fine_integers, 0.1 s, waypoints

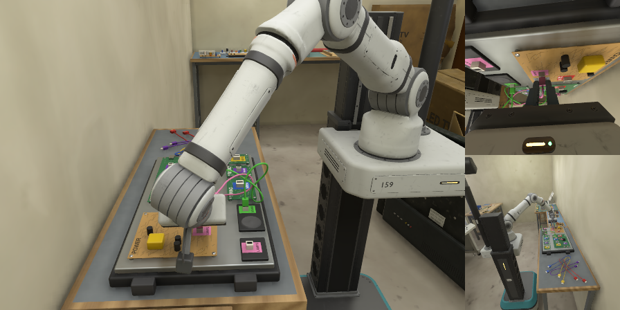R 309 -491 78, -73 3 -69, -2 -100 -2, 13. Base. Camera 873 -448 468, -91 4 -41, 5 100 -1
30932,-49137,7757,-28596,202,12346,1279,0,0,0

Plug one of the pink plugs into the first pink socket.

30932,-49137,7157,-28721,318,12431,0,1,2,-1
